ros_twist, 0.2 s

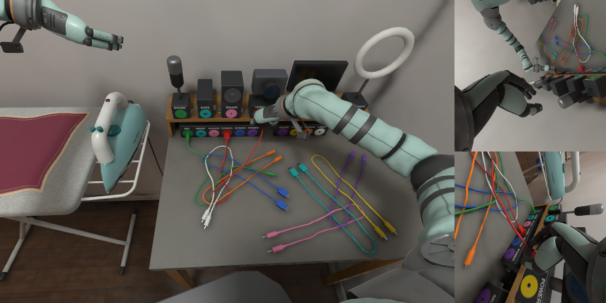R 540 -305 120, 38 -26 -89, 44 90 -7, 0, tips 15 31 90, 16 46 92, 5 37 55. L 637 46 380, 53 -66 -53, 78 63 0, 20, tips 13 -23 105, 18 -55 105, 4 -56 105. Base. Head -19 46. Camera 122 -27 606, 57 -22 -79, -32 -95 3

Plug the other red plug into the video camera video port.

right_twist: {linear: {x: 0.038, y: 0.008, z: -0.028}, angular: {x: 0.00, y: 0.00, z: 0.00}}
right_gripper: {position: 0.000}
right_thumb: {thumb_x: 0.000, thumb_y: 0.000, thumb_z: 0.000}
right_index: {index_x: 0.000, index_y: 0.000, index_z: 0.000}
right_middle: {middle_x: 0.000, middle_y: 0.000, middle_z: 0.000}
left_twist: {linear: {x: 0.000, y: 0.000, z: 0.000}, angular: {x: 0.00, y: 0.00, z: 0.00}}
left_gripper: {position: 0.020}
left_thumb: {thumb_x: 0.000, thumb_y: 0.000, thumb_z: 0.000}
left_index: {index_x: 0.000, index_y: 0.000, index_z: 0.000}
left_middle: {middle_x: 0.000, middle_y: 0.000, middle_z: 0.000}
cmd_vel: {linear: {x: 0.000, y: 0.000}, angular: {z: 0.00}}
head: {pan: 0.00, tilt: 0.00}
